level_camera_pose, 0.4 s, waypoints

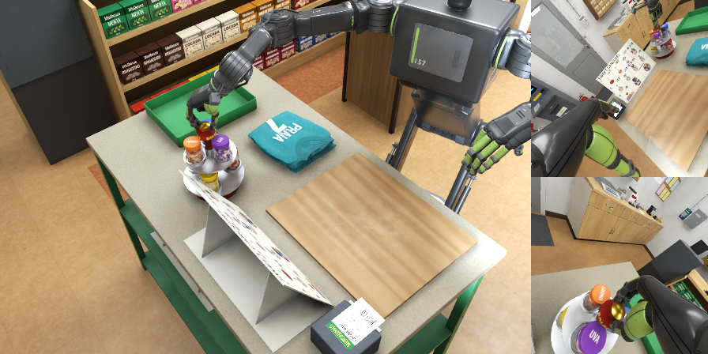R -218 892 1051, 0 100 -1, -96 0 30, 26, tips 12 27 124, 24 69 125, 6 67 126, -10 40 63, -21 40 57. L 440 753 746, 0 100 0, 97 -1 23, 96, tips 15 12 123, 21 -106 124, 4 -106 125, -13 -107 122, -28 -104 102. Base. Camera 1955, -4 73 69, 100 6 0
R446723513500600499404500530026t500500500i500500500m500500500r500500500l500500500 L610688437500600500597499523096t500500500i500500500m500500500r500500500l500500500 B500500500

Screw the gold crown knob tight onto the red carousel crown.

R445723513500600499414500450027t503500500i500498500m500499500r500500503l500499502
